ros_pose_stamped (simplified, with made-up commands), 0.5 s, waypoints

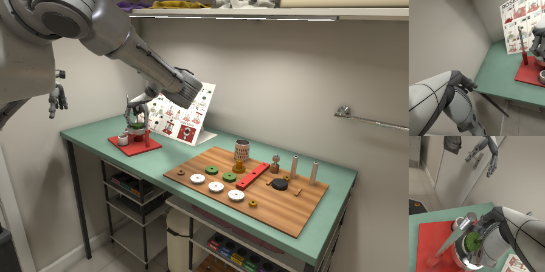R 592 28 945, -1 0 -100, -34 94 0, 43, tips 14 21 134, 26 79 135, 7 80 135, -11 46 60. L 370 237 1032, 0 0 -100, -82 -57 0, 104, tips 9 10 133, 25 -112 135, 6 -113 135, -11 -113 131. Base. Camera -316 -718 1370, 84 38 -38, 43 -90 3
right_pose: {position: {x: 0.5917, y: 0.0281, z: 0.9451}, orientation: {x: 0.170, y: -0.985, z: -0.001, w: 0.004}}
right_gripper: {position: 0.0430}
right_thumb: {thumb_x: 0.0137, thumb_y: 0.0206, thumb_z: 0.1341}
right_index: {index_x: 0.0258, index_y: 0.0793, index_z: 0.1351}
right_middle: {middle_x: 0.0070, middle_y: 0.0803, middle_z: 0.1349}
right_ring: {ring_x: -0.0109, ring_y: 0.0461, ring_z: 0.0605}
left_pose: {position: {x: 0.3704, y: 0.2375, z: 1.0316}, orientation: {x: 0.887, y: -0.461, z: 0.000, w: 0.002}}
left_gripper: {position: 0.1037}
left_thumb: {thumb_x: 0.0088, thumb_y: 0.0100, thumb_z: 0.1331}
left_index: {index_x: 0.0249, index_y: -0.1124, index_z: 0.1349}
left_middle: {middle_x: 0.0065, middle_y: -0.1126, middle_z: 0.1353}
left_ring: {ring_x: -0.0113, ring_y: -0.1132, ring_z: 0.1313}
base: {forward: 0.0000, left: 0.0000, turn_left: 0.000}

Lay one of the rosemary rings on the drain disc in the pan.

right_pose: {position: {x: 0.5916, y: 0.0279, z: 0.9421}, orientation: {x: 0.170, y: -0.985, z: -0.001, w: 0.003}}
right_gripper: {position: 0.0467}
right_thumb: {thumb_x: 0.0133, thumb_y: 0.0178, thumb_z: 0.1342}
right_index: {index_x: 0.0258, index_y: 0.0806, index_z: 0.1352}
right_middle: {middle_x: 0.0069, middle_y: 0.0815, middle_z: 0.1349}
right_ring: {ring_x: -0.0109, ring_y: 0.0454, ring_z: 0.0609}
left_pose: {position: {x: 0.3705, y: 0.2374, z: 1.0315}, orientation: {x: 0.887, y: -0.461, z: 0.000, w: 0.002}}
base: {forward: 0.0000, left: 0.0002, turn_left: 0.000}
